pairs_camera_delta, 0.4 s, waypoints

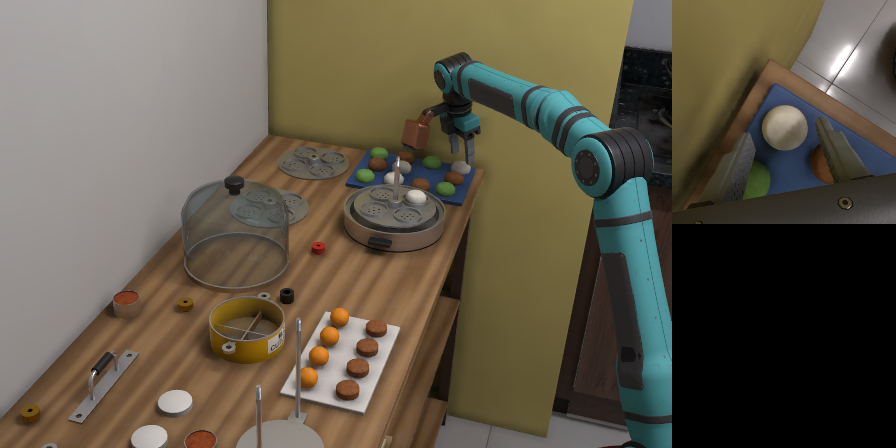R 316 -176 2219, 16 80 58, 45 46 -76, 57. Camera 1019, 3 -86 -50

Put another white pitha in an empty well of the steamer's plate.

position x=+1 y=+6 z=+5 rotation rx=+0.1 ry=+0.0 rz=-0.1 grip=-3
